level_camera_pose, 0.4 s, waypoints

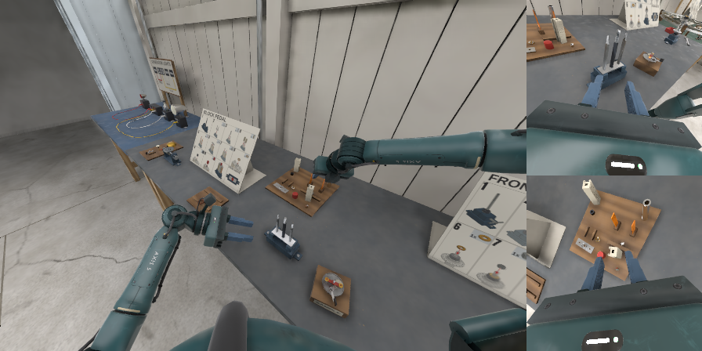R 211 386 504, -5 81 59, 99 13 -10, 38. L -44 454 321, 94 34 5, 4 2 -100, 40. Base. Camera 548, 0 60 80, 100 0 0
R553597376495581559599513490038 L489613330594534505504502400040 B500500500

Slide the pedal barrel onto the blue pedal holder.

R577607403494579561599499511038
